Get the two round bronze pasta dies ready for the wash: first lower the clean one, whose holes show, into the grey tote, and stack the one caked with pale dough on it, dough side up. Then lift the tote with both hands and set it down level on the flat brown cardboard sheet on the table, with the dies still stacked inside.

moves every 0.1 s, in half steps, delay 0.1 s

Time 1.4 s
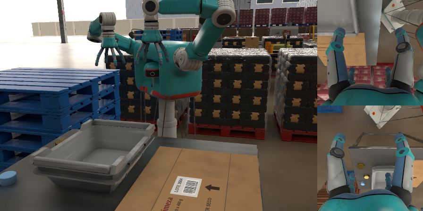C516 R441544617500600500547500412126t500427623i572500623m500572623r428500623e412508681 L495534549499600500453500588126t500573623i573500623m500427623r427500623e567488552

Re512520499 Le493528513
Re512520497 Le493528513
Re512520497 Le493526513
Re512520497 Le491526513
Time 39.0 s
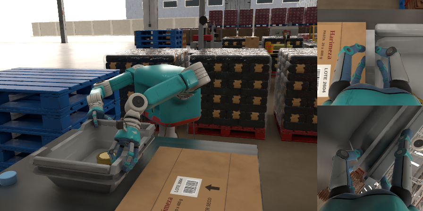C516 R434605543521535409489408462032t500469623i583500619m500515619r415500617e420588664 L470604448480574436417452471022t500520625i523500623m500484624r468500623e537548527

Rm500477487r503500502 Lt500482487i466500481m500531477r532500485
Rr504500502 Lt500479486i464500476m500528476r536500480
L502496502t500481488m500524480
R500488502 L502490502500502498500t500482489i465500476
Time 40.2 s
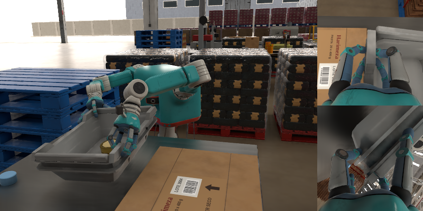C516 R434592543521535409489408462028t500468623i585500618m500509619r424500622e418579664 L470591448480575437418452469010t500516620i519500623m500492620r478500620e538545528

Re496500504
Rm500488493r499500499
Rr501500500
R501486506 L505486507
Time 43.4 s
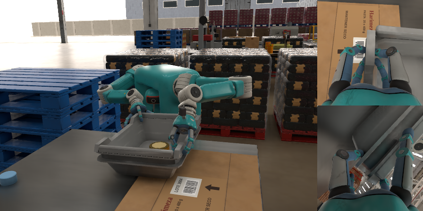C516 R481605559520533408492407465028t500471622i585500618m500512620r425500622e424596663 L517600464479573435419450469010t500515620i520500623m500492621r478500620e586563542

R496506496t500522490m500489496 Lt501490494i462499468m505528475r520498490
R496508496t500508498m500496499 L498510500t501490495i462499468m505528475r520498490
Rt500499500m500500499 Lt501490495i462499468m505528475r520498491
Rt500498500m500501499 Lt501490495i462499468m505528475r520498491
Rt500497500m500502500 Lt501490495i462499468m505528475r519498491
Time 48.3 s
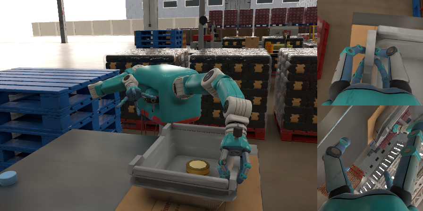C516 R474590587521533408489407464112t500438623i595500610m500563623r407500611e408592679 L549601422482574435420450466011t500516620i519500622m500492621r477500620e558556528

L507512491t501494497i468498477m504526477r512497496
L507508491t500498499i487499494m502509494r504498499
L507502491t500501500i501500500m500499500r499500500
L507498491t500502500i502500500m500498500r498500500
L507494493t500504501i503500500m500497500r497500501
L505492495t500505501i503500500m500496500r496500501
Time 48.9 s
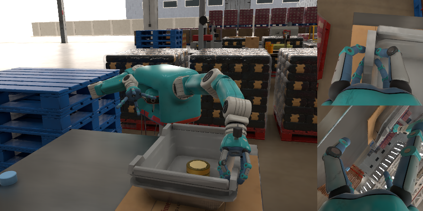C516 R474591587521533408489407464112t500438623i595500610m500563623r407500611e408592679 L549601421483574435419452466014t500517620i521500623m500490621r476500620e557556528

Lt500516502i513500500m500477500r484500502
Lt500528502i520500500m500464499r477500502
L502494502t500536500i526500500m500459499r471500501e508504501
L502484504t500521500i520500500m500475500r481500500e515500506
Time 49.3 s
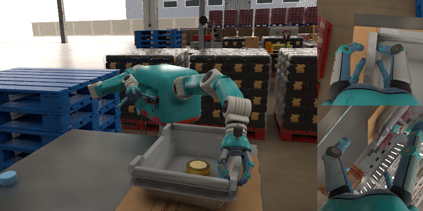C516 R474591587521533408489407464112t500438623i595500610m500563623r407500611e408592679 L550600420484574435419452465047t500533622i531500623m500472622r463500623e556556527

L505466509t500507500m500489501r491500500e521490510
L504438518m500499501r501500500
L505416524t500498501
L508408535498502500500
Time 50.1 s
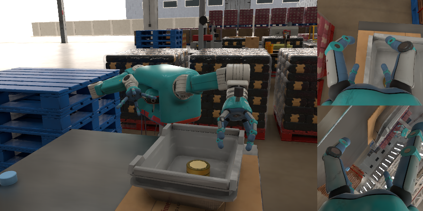C516 R474591587521533408489407464112t500438623i595500610m500563623r407500611e408592679 L552575432484574435419452465090t500552623i551500623m500448623r448500623e573553536

L512464531
L506480515
L503492506
hold
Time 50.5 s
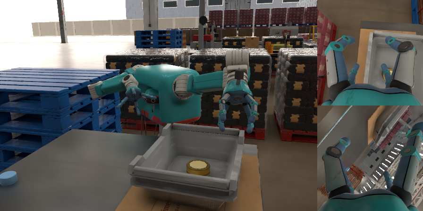C516 R474591587521533408489407464112t500438623i595500610m500563623r407500611e408592679 L555567439485574435419452465090t500552623i551500623m500448623r448500623e579553539

hold
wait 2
L500500500
L498500500
hold
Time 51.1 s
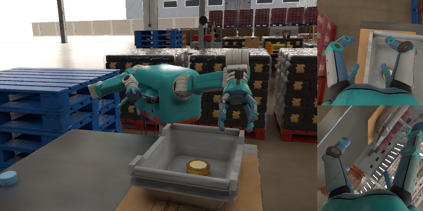C516 R474591587521533408489407464112t500438623i595500610m500563623r407500611e408592679 L554567439485574435419453465090t500552623i551500623m500448623r448500623e579553539

L500498500
hold
hold
hold
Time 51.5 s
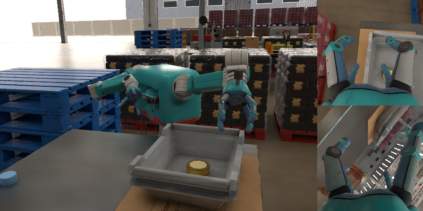C516 R474591587521533408489407464112t500438623i595500610m500563623r407500611e408592679 L554567438485574435419453465090t500552623i551500623m500448623r448500623e578553539

hold
hold
hold
hold
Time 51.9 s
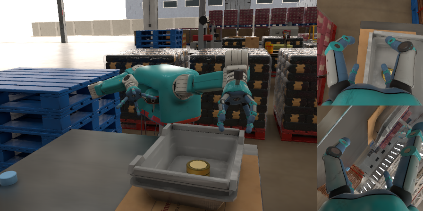C516 R474591587521533408489407464112t500438623i595500610m500563623r407500611e408592679 L554567438485574435419453465090t500552623i551500623m500448623r448500623e578553539

done
